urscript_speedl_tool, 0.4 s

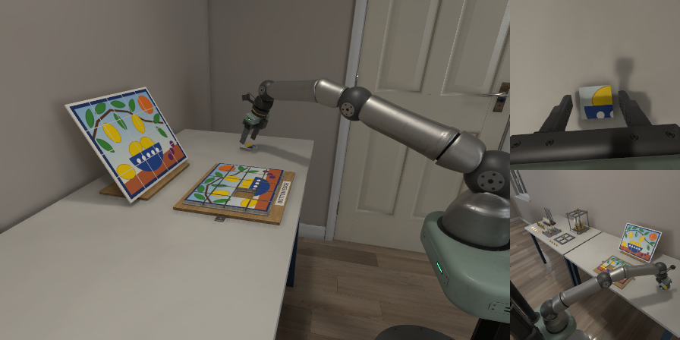R -19 369 1232, -33 91 23, 57 0 82, 66. Base. Camera 415, 1 38 92, 100 -2 0

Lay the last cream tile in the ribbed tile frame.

speedl(in_tool([-0.013, 0.001, 0.029, 0.00, 0.00, 0.00]), a=5)
rq_move(102)
set_base([0.000, 0.000, 0.000])
